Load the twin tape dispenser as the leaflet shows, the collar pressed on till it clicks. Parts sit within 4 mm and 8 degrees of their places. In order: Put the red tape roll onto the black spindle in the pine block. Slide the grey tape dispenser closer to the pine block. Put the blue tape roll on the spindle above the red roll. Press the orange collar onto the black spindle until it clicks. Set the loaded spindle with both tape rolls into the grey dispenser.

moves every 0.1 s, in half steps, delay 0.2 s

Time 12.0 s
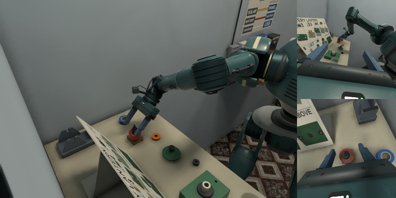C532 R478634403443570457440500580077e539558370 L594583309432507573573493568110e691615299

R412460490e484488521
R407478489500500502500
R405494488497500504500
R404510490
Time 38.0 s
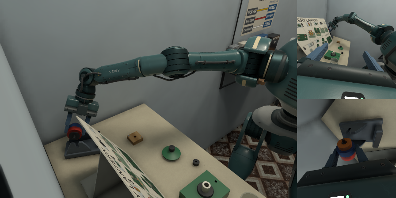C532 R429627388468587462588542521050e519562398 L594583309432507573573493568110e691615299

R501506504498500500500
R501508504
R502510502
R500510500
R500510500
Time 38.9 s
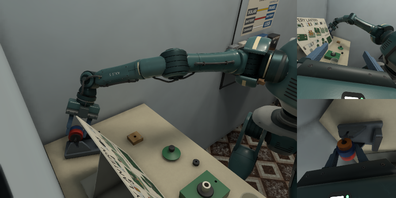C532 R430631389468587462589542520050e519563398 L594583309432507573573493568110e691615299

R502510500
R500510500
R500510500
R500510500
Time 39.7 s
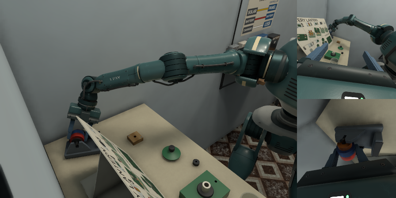C532 R430635389468587462589542520050e518566398 L594583309432507573573493568110e691615299

R500510500
R500510500
R500508500
hold
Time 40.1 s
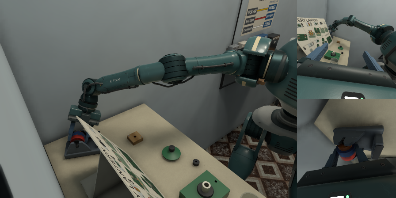C532 R430638389468587462589542520050e518568399 L594583309432507573573493568110e691615299

hold
hold
R500500500500500500510
hold
hold
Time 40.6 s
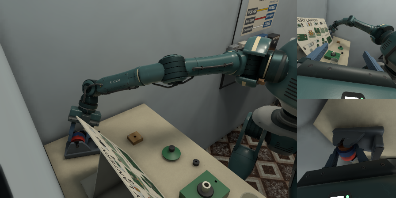C532 R430639389468587462589542520050e518569399 L594583309432507573573493568110e691615299

hold
R504494503
R507484503
R516464503500500500530
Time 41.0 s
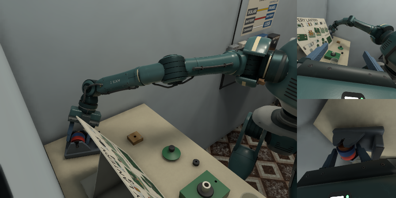C532 R430639389468587462589542520060e518569399 L594583309432507573573493568110e691615299

R527442507
R534428514
R534430525
R527444528
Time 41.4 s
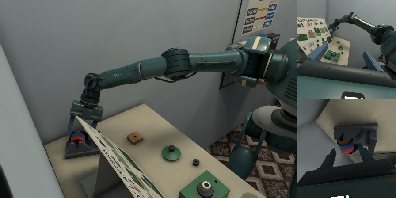C532 R433631390468586461589542520073e521560395 L594583309432507573573493568110e691615299

R519464520
R510480510
R504492503
hold
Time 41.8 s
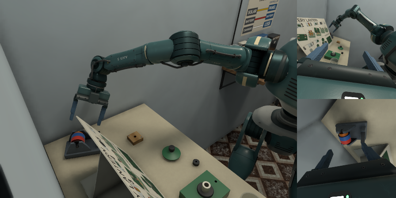C532 R439618395468586461589542520090e525548393 L594583309432507573573493568110e691615299

hold
hold
hold
hold
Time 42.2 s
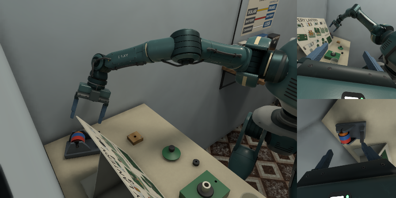C532 R440617396468587462589542520090e525548393 L594583309432507573573493568110e691615299

hold
hold
hold
hold
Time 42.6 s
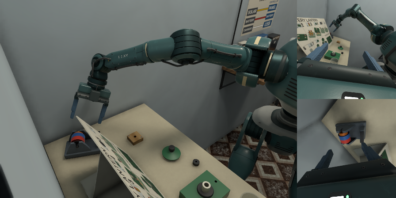C532 R440617396468587462589542520090e525548393 L594583309432507573573493568110e691615299

hold
hold
hold
hold
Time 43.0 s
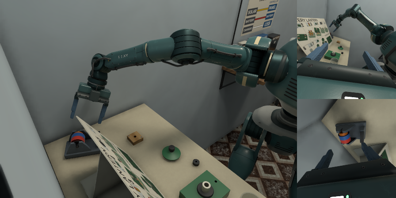C532 R440617396468587462589542520090e525548393 L594583309432507573573493568110e691615299

done
